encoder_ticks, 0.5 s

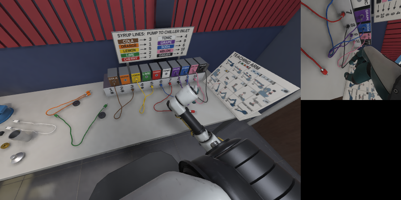R joints -3 33 130 -18 -104 13, 334 -461 124, -24 -59 -77, 91 -41 4, 16, tips 15 26 125, 15 69 126, 7 44 74, -10 41 66, -21 39 60. Torso joints 353. Base. Head -25 48. Camera 77 -38 600, 58 -28 -76, -42 -91 1
2015,2422,3525,1841,866,2191,16,15,26,125,15,69,126,7,44,74,-10,41,66,-21,39,60,353,0,0,2048,1764,2594

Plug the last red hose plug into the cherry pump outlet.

1914,2411,3434,1809,958,2309,16,15,25,125,15,69,126,7,44,74,-10,41,66,-21,39,60,353,0,0,2048,1764,2594
